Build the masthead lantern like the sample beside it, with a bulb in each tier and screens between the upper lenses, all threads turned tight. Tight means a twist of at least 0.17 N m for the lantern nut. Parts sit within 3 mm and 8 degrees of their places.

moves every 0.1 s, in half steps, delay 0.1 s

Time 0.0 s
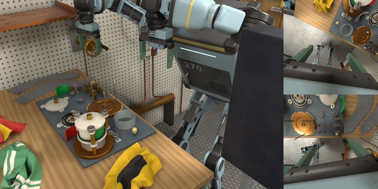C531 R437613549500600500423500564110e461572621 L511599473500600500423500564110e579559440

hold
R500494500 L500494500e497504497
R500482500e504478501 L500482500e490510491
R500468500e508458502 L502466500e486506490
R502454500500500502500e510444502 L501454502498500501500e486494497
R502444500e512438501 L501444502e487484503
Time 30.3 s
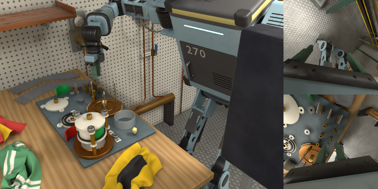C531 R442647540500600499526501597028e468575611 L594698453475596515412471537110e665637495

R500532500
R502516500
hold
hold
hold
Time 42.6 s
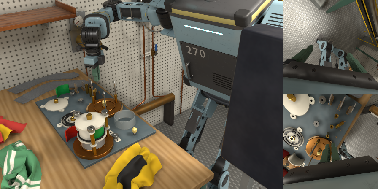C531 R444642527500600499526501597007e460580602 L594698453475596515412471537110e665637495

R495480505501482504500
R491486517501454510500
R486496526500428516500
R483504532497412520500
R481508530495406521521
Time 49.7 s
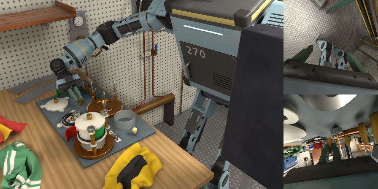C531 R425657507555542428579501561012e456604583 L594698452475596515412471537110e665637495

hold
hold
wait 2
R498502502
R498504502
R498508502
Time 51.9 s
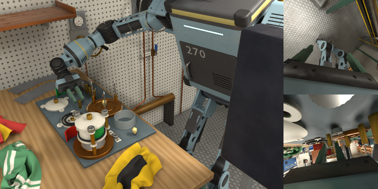C531 R425656507554550432578501563026e455601585 L594698453475596515412471537110e665637495

R502496500558482557500
R500498502560480561500
R495496503558482561500
R494494501550484558500
R492496501539488548500
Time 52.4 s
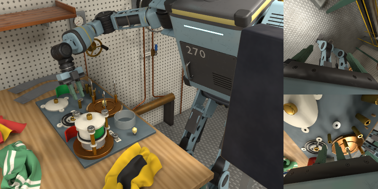C531 R426654507523595478566501575026e452591585 L594698452475596515412471537110e665637495

R494502501524492530500
R496508501510496514500
R498506500503498505500
hold
hold
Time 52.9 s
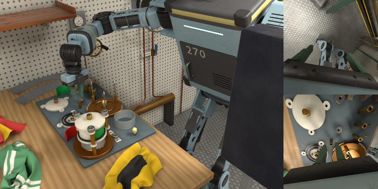C531 R425654507499600498561502579026e451590580 L594698453475596515412471537110e665637495

hold
hold
R502512502
R504522503502500500500
R504526503
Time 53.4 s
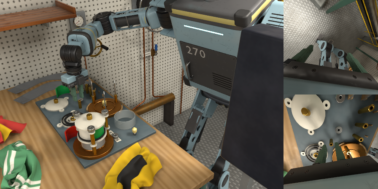C531 R425656507499600498561502579026e451591580 L594698452475596515412471537110e665637495

R502522500
R500514500
hold
hold
R500500500500500498482
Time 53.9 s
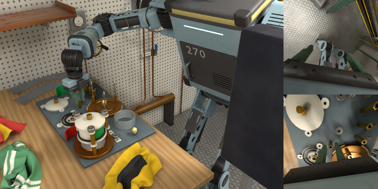C531 R425659507499600499561501579026e451592579 L594698452475596515412471537110e665637495

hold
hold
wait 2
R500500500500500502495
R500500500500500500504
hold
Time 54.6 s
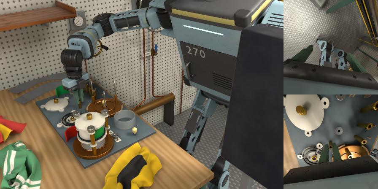C531 R425659507500600499561501579013e451592579 L594698452475596515412471537110e665637495

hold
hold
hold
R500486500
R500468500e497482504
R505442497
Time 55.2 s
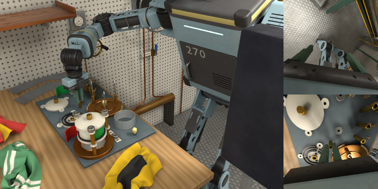C531 R425657507500600499561500579013e451592579 L594698452475596515412471537110e665637495

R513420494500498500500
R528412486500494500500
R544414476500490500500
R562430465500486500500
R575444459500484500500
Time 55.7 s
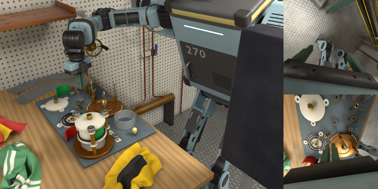C531 R432637504499600499556501583007e450586580 L594698453475596515412471537110e665637495

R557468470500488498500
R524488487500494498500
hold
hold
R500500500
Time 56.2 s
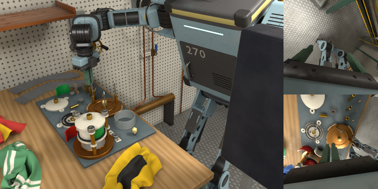C531 R442631499500600499550501587007e448585575 L594698453475596515412471537110e665637495

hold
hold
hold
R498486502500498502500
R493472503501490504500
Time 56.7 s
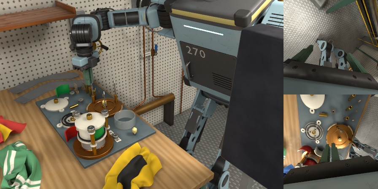C531 R442631499500600499550501587007e448585575 L594698453475596515412471537110e665637495

R478474513506462515500
R460490522510434528500
R451508529507418535500
R448520527502412539523
R448528523496412540500
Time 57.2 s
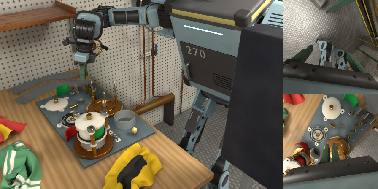C531 R433628503479598498502502600007e449583579 L594698452475596515412471537110e665637495

R453534519490412537500
R457542518485414534500
R461550516481420530500
R468562511480432523500
R476574509484446516500
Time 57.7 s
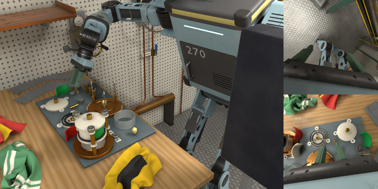C531 R421639508462585463431500573030e459581601 L594698453475596515412471537110e665637495

R487578506489466508500
R493572505493484505500
R498554502
R500536500
R500518500
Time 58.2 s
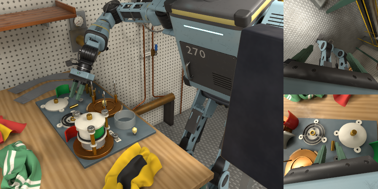C531 R418657509466579450417500556030e462583604 L594698452475596515412471537110e665637495

R500506500500500500500
hold
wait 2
R500510500
R500520500
R500528500
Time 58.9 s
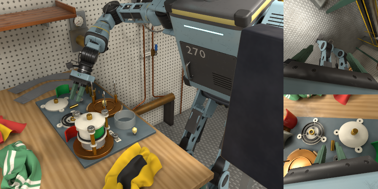C531 R418659509466579449417500556030e461584603 L594698452475596515412471537110e665637495

R498528500
R500524500
R500518500
R500510500
hold
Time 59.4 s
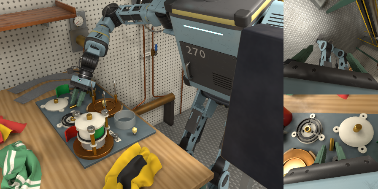C531 R418665509466579450417500556030e461587601 L594698452475596515412471537110e665637495

hold
R500500500500500500479
hold
hold
hold
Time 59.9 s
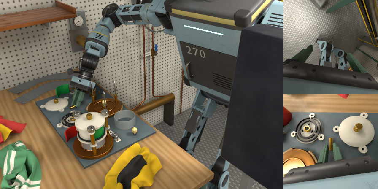C531 R418666509466579449417500556013e461587601 L594698452475596515412471537110e665637495

hold
R500500500500500500496
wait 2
R500484502
R500466502
R500436500
R500412498500502500500
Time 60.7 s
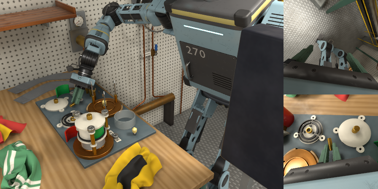C531 R418662510466579450417500556012e461585602 L594698452475596515412471537110e665637495

R505398497507508495500
R513402494516514488500
R528430488528526476500e473494464
R541460484538536465500e454502428
R547472481543546456500e444506401
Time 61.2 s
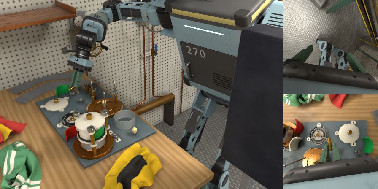C531 R423639508471589465426501567012e461580603 L594698453475596515412471537110e665637495

R560480477547552444500e444508385
R571484474544556436500e453508380
R575480469539558429500
R578478463531560424500
R579476459522558420500
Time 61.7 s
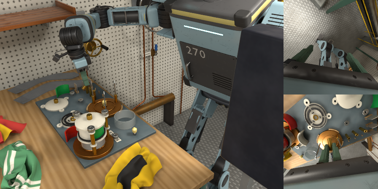C531 R440633501521598505468502595012e448582575 L594698452475596515412471537110e665637495

R575472457514556421500
R567472457505552426500
R554478462499546437500
R532492476496530461500
R516504488497514481500
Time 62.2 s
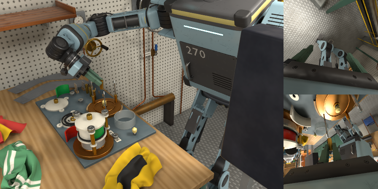C531 R457626491575565489514500599012e447589567 L594698452475596515412471537110e665637495

R507506495499504494500
R502502498
R500500500500500500500
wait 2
R500502500
R500504500498500500500
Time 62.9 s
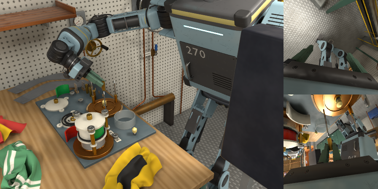C531 R458627490578561485518501598012e448591568 L594698452475596515412471537110e665637495

R500506500
R500508500
R500510500e500496500
R500510500
R500508500
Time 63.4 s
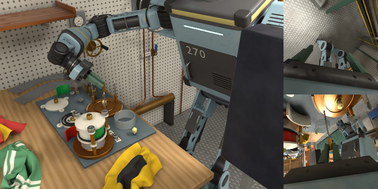C531 R458629490578560485518502598012e448591568 L594698452475596515412471537110e665637495

R500508500
R500504500
hold
hold
R500516500
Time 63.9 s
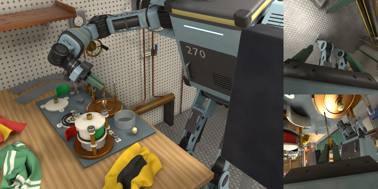C531 R458630490578560485518502598012e448591567 L594698452475596515412471537110e665637495

R500534500
R500548500
R502556502
R502562502
R502562502
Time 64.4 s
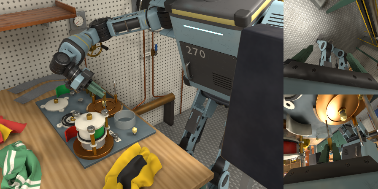C531 R458641489578560484518502598012e448595566 L594698452475596515412471537110e665637495

R502562500
R502560500
R502550502
R502536502500500500511e501508492
R502520502
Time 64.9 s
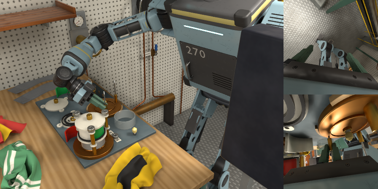C531 R458656489578560484519502598012e450602563 L594698452475596515412471537110e665637495

hold
R500500500
hold
hold
R500486500
R500468500
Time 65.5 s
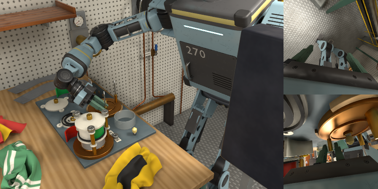C531 R458657489578560484518501598023e450602563 L594698452475596515412471537110e665637495

R500442500
R500420500
R500404498
R505404497501500506500
R524434485504502527500
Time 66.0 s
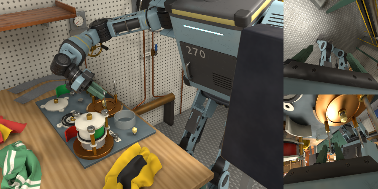C531 R458638489578561484518502598023e449596567 L594698452475596515412471537110e665637495

R546474474511504550500e494456511
R560516466514506567500
R562544465515508575540
R564558465517506575540
R560556466516506571540
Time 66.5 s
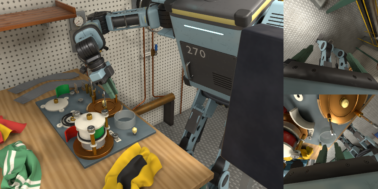C531 R472639482534593491523501597032e447587566 L594698453475596515412471537110e665637495

R543560472510506554540
R525562483507504533540
R511550496504502515535e505516466
R502534498
R498516500
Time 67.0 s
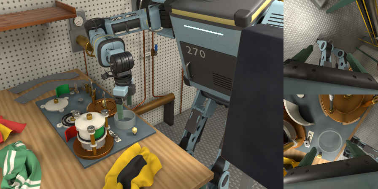C531 R480653477500600499526501597102e447590547 L594698453475596515412471537110e665637495

hold
hold
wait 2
R498512500
R496522499
R496526497
